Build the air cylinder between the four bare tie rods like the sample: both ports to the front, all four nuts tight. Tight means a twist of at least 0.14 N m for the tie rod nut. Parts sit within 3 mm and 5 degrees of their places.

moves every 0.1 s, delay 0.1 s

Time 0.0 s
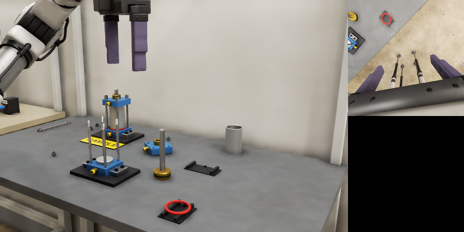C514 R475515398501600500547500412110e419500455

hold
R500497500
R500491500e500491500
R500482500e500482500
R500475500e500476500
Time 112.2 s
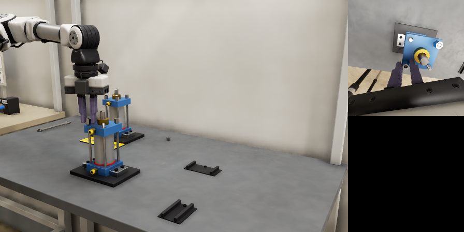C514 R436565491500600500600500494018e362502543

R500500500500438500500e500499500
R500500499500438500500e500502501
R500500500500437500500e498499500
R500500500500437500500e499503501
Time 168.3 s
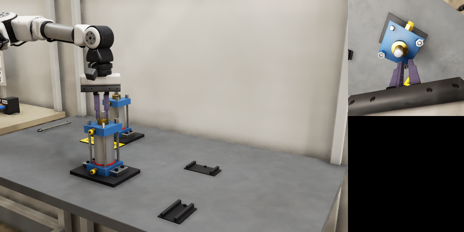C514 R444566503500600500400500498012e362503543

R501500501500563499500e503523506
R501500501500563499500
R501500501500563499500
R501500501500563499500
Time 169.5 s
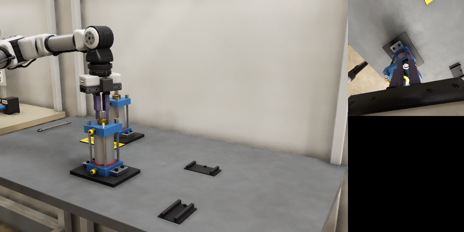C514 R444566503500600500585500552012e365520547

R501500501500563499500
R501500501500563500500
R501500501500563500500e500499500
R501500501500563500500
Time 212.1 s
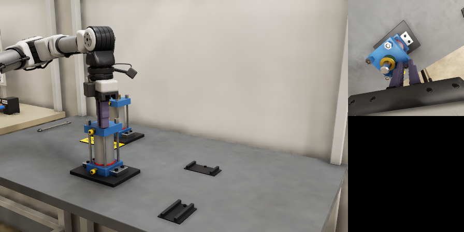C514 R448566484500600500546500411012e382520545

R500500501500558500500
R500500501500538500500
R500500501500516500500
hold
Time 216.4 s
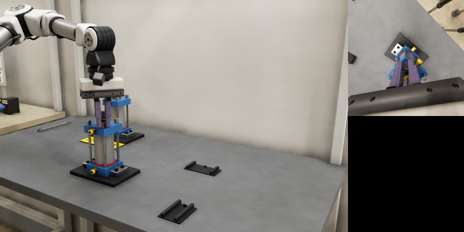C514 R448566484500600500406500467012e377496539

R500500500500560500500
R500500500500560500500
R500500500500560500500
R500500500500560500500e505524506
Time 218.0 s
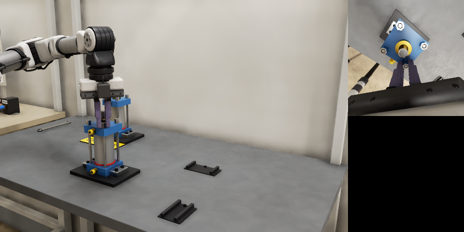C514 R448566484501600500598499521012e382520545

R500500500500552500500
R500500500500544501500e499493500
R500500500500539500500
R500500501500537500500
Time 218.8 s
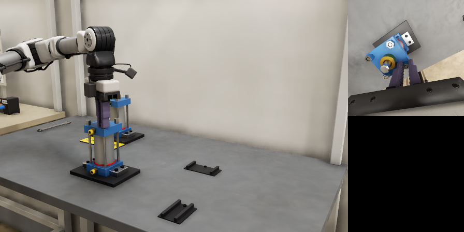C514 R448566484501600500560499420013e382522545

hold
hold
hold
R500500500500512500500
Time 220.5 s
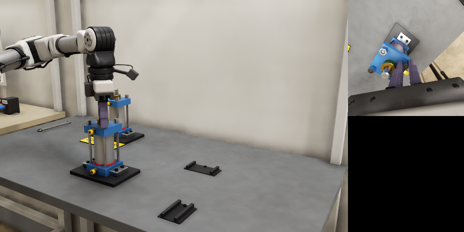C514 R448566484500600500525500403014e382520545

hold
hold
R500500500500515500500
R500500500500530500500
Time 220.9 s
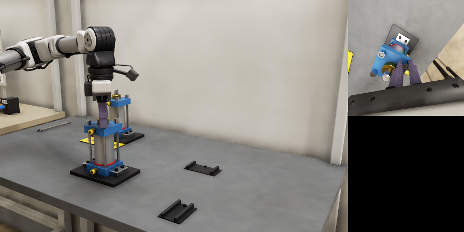C514 R448566484500600500517500401014e382520545

R500500500500538500500
R500500500500535499500
R500500500500523499500
hold
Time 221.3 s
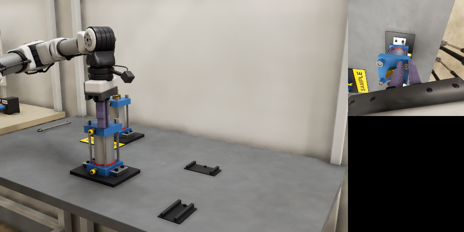C514 R448566484501600500472500404013e383524545

hold
hold
R500500500500501501514
R500500500500501501506
hold
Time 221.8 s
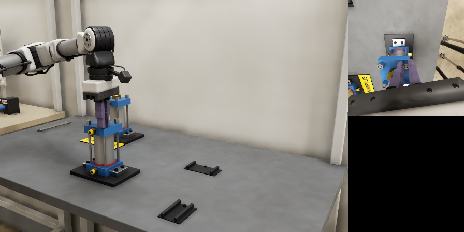C514 R448566484501600500465500406012e383524545

hold
R500500500500488500500
R500500500500465500500
R500500501500447500500
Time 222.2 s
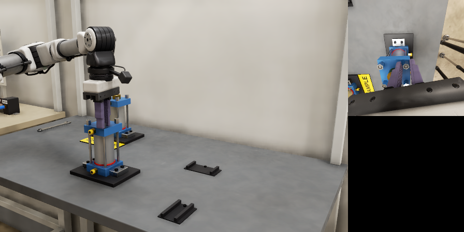C514 R448566484500600500469500405018e383524545

R500500501500441500500
R500500500500441500500
R500500499500440500500
R500500500500440500500
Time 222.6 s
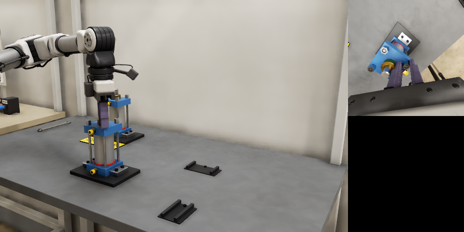C514 R448566484501600500544499410018e381518545

R500500500500440500500
R500500500500440500500
R500500500500440500500
R500500500499453500482
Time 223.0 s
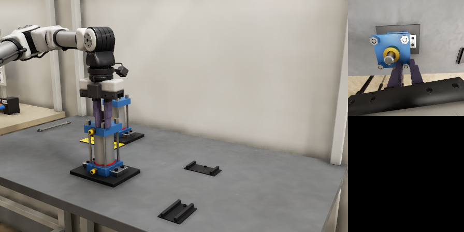C514 R448566484501600500596499473018e379510543

R500500500499475500500
hold
hold
hold
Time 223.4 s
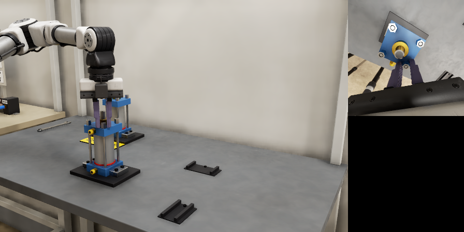C514 R448566484501600499599500516018e378506543

hold
hold
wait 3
R500500500500510500500
R500500500500519500500
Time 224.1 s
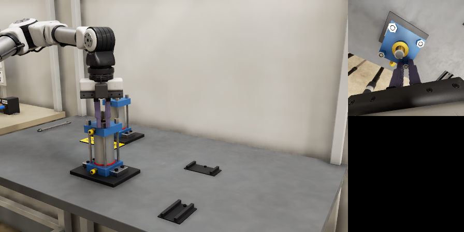C514 R448566484501600499599500515012e378506543

R500500500500525500500
R500500500500523500500
R500500500500515500500
hold
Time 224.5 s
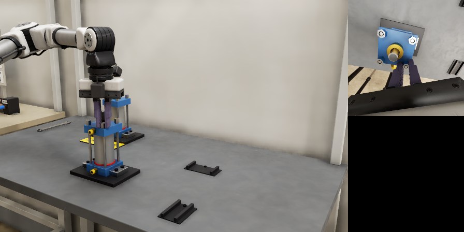C514 R448566484501600499599499485014e379509543

R500500500500502500500
hold
hold
R500500500500511500500
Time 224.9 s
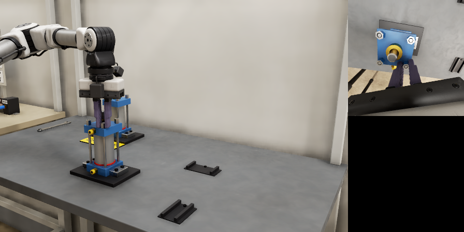C514 R448566484500600499598499482014e379510543

R500500500500522500500
R500500500500529500500
R500500500500527500500
R500500500500517500500
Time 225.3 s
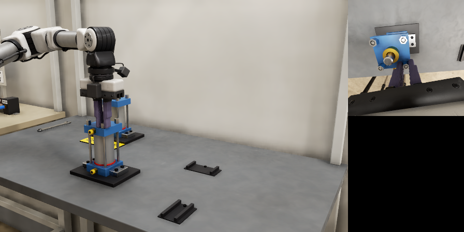C514 R448566484500600499589499454014e380512544

R500500500500507500500
hold
hold
R500500500500511499500
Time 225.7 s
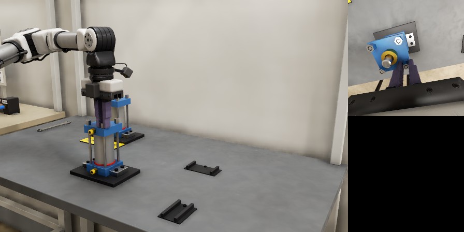C514 R448566484500600499583499445013e380513544

R500500500500523499500
R500500500500530500500
R500500500500530500500
R500500500500530500500
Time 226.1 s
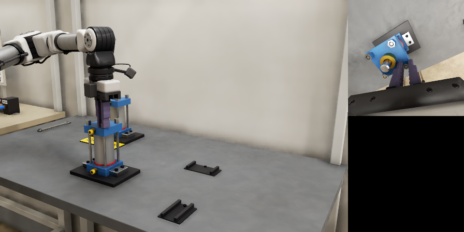C514 R448566484500600499563499422013e380516545

R500500500500500500500
hold
hold
hold
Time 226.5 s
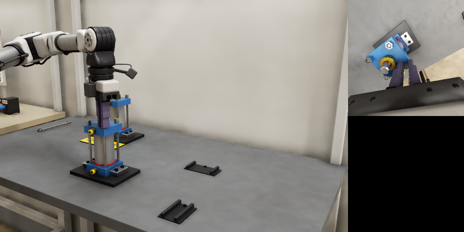C514 R448566484500600499559499419013e381516545

hold
R500500500500503500500
R500500500500514500500
R500500500500526500500
R500500500500533500500
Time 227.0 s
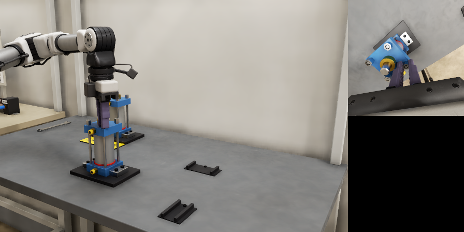C514 R448566484500600499549499413013e381517545

R500500500500532499500
R500500500500521499500
R499500500500509500500
hold
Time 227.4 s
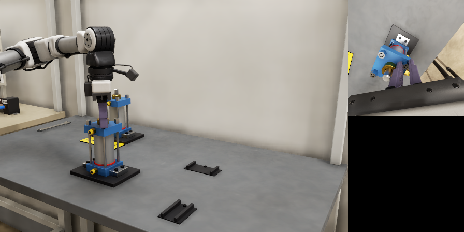C514 R448566484501600499515499401014e381520545

hold
R500500500500512500500
R500500500500523500500
R500500501500529500500
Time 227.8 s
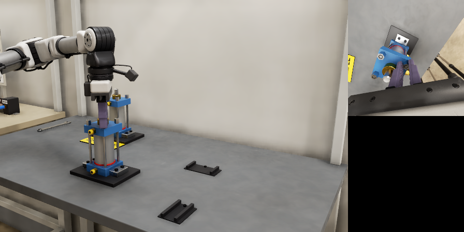C514 R448566484501600500504499400014e382521545

R500500501500530500500
R500500501500530500500
R500500501500527500500
R500500501500518500500
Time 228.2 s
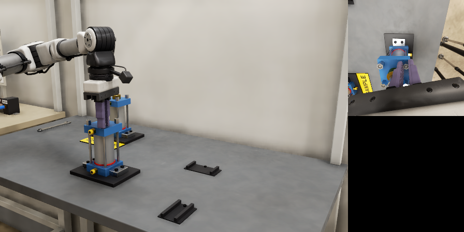C514 R448566484500600499464499407013e383524545

hold
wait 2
R500500501500500500514
R500500501500500500506
hold
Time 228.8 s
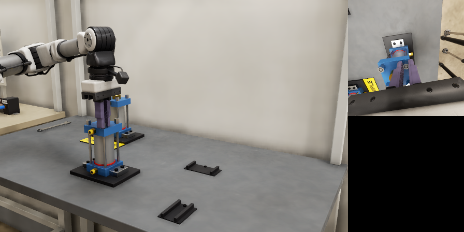C514 R448566484500600499454499411013e383525545

hold
hold
hold
R500500499500487500500
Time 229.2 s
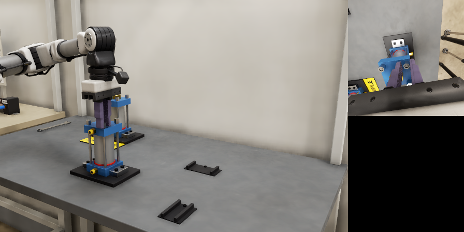C514 R448566484500600499454499411019e383525545

R500500499500465500500
R500500500500448500500
R500500500500441500500
R500500500500440500500
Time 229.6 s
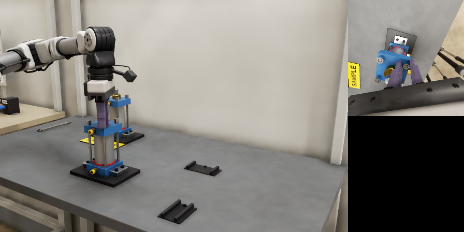C514 R448566484501600499503499400019e382522545

R500500500500440501500
R500500500500440501500
R500500500500440500500
R500500500500440500500
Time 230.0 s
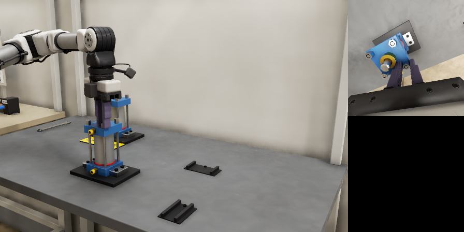C514 R448566484500600500576500436019e380515544

R500500500500440500500
R500500500500453500481
R500500500499475500500
hold
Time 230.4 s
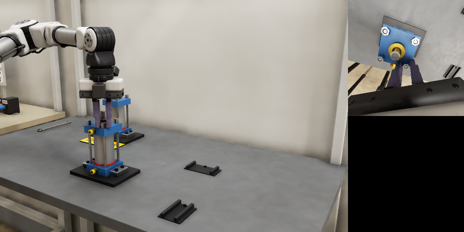C514 R448566484500600500600500502018e379507543

hold
hold
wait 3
R500500500500513500500
R500500500500523500500
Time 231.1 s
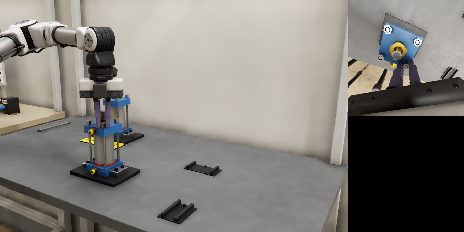C514 R448566484500600499600500504013e378507543

R500500500500519500500
hold
R500500500500502500500
hold
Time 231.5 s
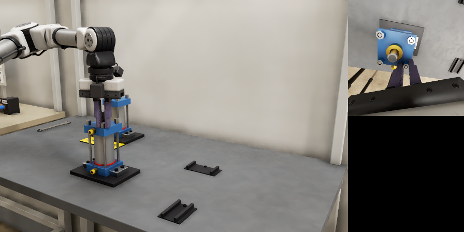C514 R448566484500600499599499483014e379509543

hold
R500500500500511500500
R500500500500523500500
R500500500500529499500
R500500500500527499500
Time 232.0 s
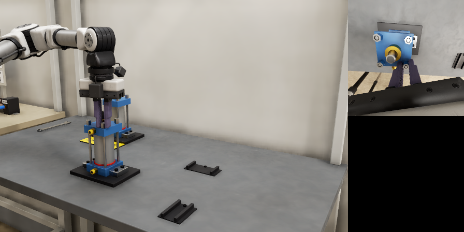C514 R448566484500600499595499469014e379511544

R500500500501517500500
hold
R500500500500501500500
hold
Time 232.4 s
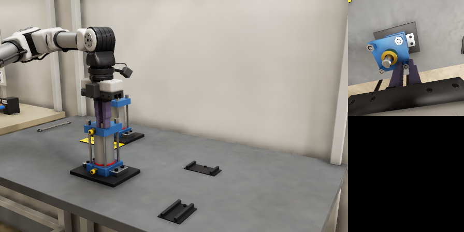C514 R448566484500600500584500446014e380513544

hold
R500500500500511500500
R500500500500523500500
R500500500500530500500
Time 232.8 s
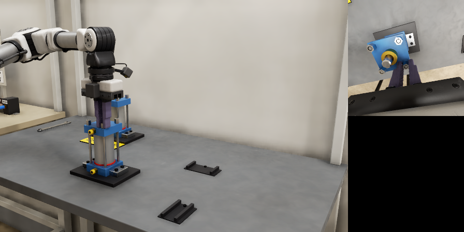C514 R448566484500600499581499441013e380513544

R500500500500530499500
R500500500500530499500
R500500500500530500500
R500500500500490500500
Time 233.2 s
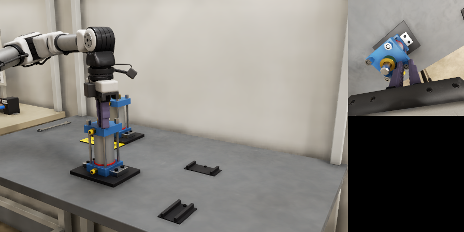C514 R448566484501600499551499414013e380517545

hold
hold
hold
hold
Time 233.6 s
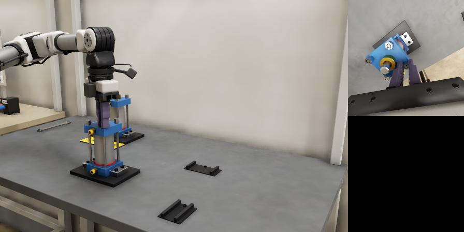C514 R448566484501600499558499419013e380516545

R500500500500513500500
R500500500500525500500
R500500500500532500500
R500500500500530500500
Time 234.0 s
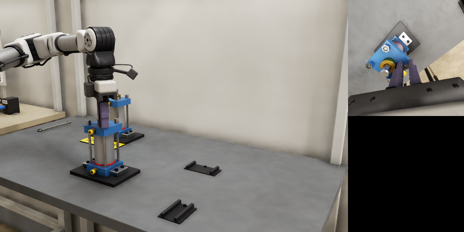C514 R448566484501600499540499408014e381518545

R500500500500520500500
hold
hold
hold
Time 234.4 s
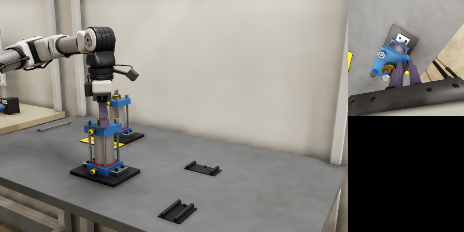C514 R448566484501600499517499402014e381520545

R500500500500500500514
R500500500500500500505
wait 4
R500497500
R500491500
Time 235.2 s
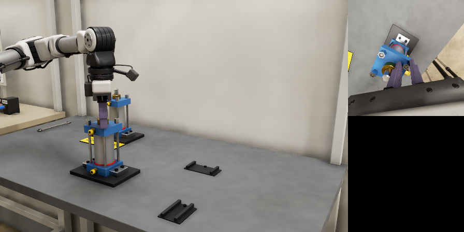C514 R448566484501600499517499402019e381520545

R500481501
R500471501
R501468502500498500503e497475496
R503473505500495500500e496477496
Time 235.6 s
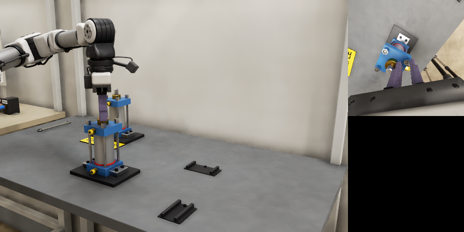C514 R448559484501600499518499402019e381516544

R505483508500486500500e495482497
R505492508500476500500
R505497509500466500500
R506499511500461500500
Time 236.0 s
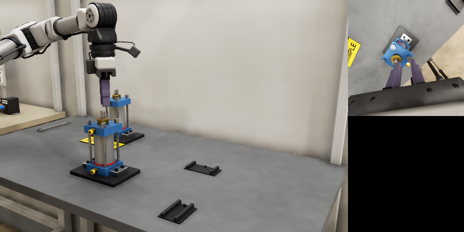C514 R450551486501600500535499406022e380508543

R508500513500459500500
R509501513500459500500
R508502512500460500500
R506503509500463500500
